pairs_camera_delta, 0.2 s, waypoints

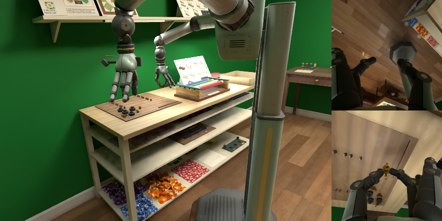R -25 -188 1590, 6 95 31, 89 8 -44, 11, tips 0 -16 144, 23 89 140, 0 13 146, -23 78 145. L -130 -63 791, 5 94 34, 26 -34 90, 50, tips 0 35 145, 23 -98 133, 0 -33 147, -23 -99 133. Base. Camera 503, -5 -94 -34

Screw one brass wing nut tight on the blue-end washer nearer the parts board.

R: position x=+36 y=-32 z=+40 rotation rx=-0.3 ry=-16.3 rz=-5.8 grip=-11 thumb thumb_x=+0 thumb_y=+9 thumb_z=-3 index index_x=+0 index_y=+0 index_z=+0 middle middle_x=+0 middle_y=-16 middle_z=-7 ring ring_x=+0 ring_y=-1 ring_z=+0 | L: position x=+0 y=+0 z=+0 thumb thumb_x=+0 thumb_y=+0 thumb_z=+0 index index_x=+0 index_y=-4 index_z=-3 middle middle_x=+0 middle_y=+0 middle_z=+0 ring ring_x=+0 ring_y=-4 ring_z=-3 | base forward=+0 left=+0 turn_left=+0.0
